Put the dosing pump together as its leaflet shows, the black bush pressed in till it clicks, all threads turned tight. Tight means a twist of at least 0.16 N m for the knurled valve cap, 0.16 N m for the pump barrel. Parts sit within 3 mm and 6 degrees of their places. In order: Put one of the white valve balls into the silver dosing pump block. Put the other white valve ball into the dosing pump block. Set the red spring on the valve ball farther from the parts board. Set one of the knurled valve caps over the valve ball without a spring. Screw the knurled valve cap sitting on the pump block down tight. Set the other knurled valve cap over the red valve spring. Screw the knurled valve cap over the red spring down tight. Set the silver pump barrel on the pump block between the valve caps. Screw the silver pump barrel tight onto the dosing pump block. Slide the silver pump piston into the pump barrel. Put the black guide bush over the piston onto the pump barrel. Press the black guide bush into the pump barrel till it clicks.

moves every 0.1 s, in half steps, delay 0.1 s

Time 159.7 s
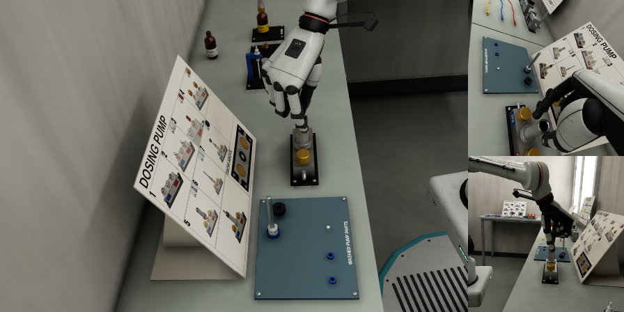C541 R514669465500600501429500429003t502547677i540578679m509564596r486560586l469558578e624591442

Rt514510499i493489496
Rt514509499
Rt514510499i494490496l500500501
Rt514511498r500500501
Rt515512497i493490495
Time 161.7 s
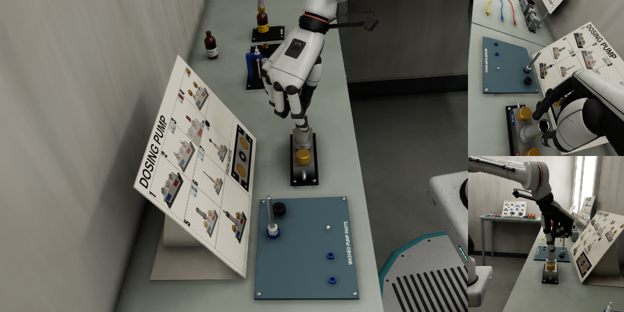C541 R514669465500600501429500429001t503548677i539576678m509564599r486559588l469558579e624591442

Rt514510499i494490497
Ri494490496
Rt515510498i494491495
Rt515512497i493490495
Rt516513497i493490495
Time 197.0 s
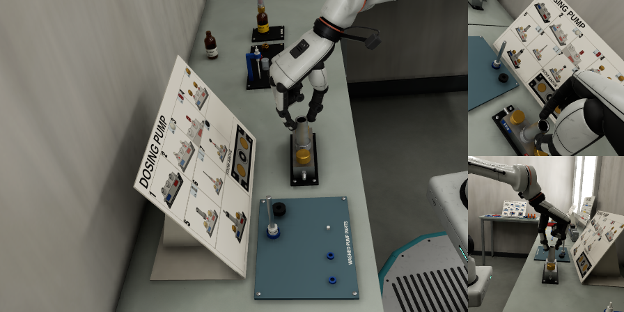C541 R514668465500600500404500471021t518535677i524592678m509563592r486560582l469558574e637592436

R495460483500502500500t502500500m500500509l500499505
R486462460m500500508r500500505l500500504
R476468431500504500500i499500500m500500503r500500503l500500502
R468472410500506500500m500500503r500500503l501500502
R467478403500506500500l501500502
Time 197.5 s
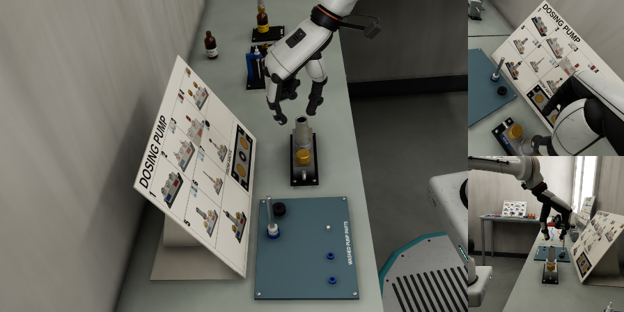C541 R510659454501600500403501474026t521533677i522599678m509562603r486558591l469556582e639593438

R466484401498506500500l501500502
R463488397498506502500
R463494395498506502500r500499501l500499501
R464504399498506502500l500499501
R467516407498504502500
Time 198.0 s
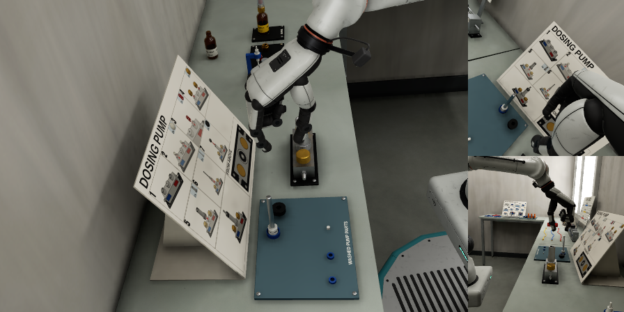C541 R501656429501600501402501479026t521533677i522599678m509562605r486557593l470556584e635592442

R471530414498504500500
R478538439498504500500
R488538468
R498526492496502503500
R502512502
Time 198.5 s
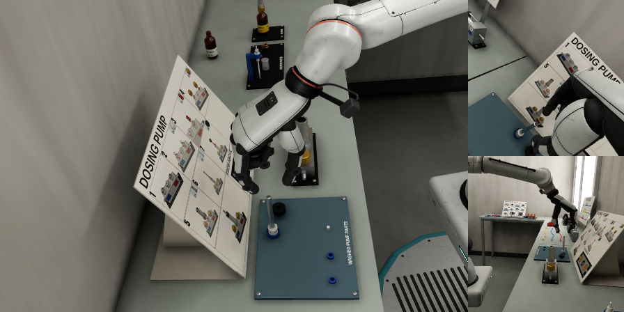C541 R494664410501600501401501483026t521533677i522599678m509562605r486557594l470555585e626591442

R501502504
hold
hold
hold
hold
R501500504
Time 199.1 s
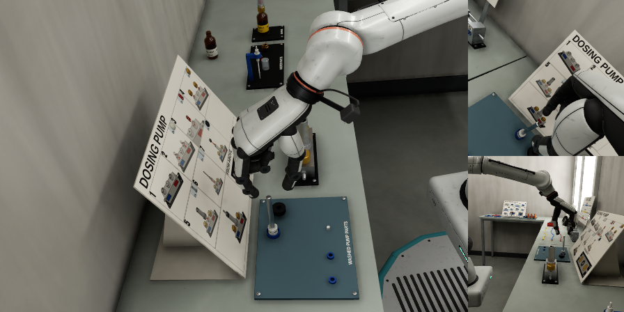C541 R494665410500600500401500483026t521533677i522599678m509562605r486557594l470555585e627591443

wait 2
R502498502
hold
R500500500t500503500i499496500
R497512496t500505500i500494500
R493524493t500505500i500493500
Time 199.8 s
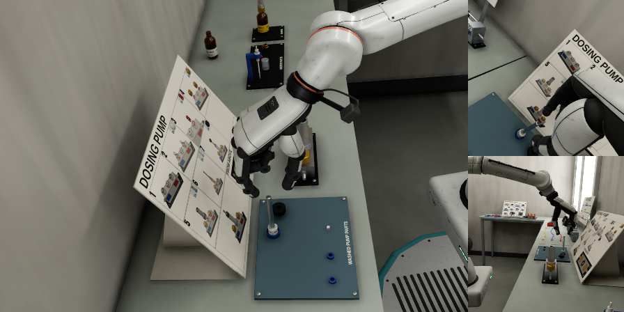C541 R494666410500600500401500484022t521536677i521596679m509562605r486557594l470555585e626591442

R495528495t500504500i500493500
R497522496t500504500i500493500
R500512500t500504500i501493500
Rt500504500i501493500
Rt500504500i501493500
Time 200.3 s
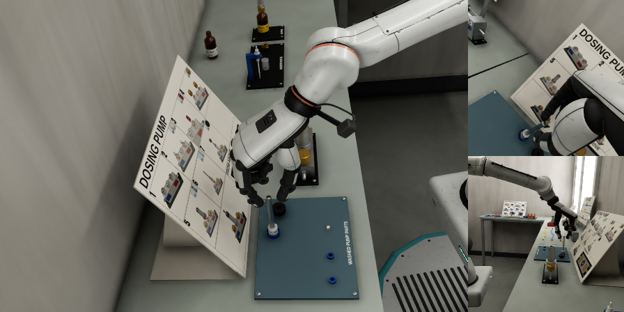C541 R493671409500600500401500483010t521542677i522585679m509562605r486557594l470555585e625591442

Rt500505500i501493500
Rt500505500i501493500
Rt500505500i501493499
Rt500505500
Rt500501499
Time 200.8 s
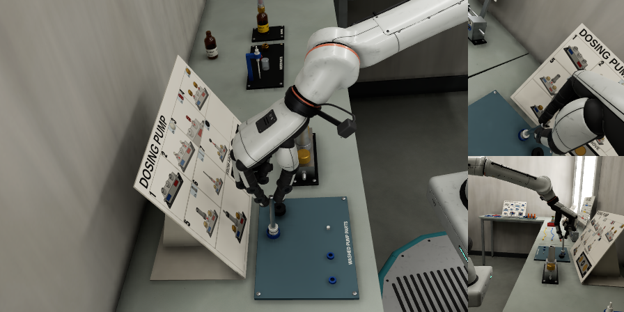C541 R493671409500600500401500483000t521548677i523577679m509562605r486557594l470555585e625591442

Rt501506498i501493498m500500498r500501498l501500499
Rt501510497i502488496m500499495r500500496l501501496
Rt501513496i502487495r500500496
Rm500500495r500500496l501501496
Rt501513496m500500495r500500496l501501496
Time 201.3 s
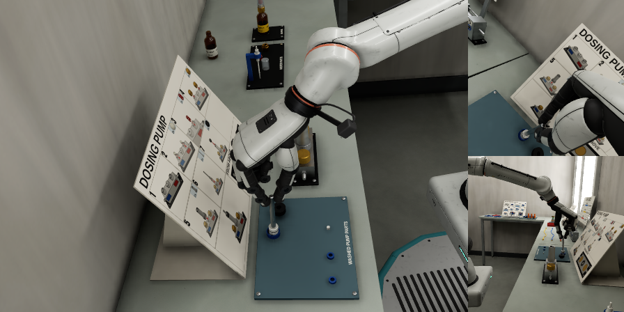C541 R493671409500600500401500483000t521549676i524575678m509561601r486557590l470556581e625591442

Ri502487496r500500496
Rm500500496r500501496l500501497
Rt502512497m500500496r500501496l500501497
R502494500
R502478502m500501496r499501496l500501497
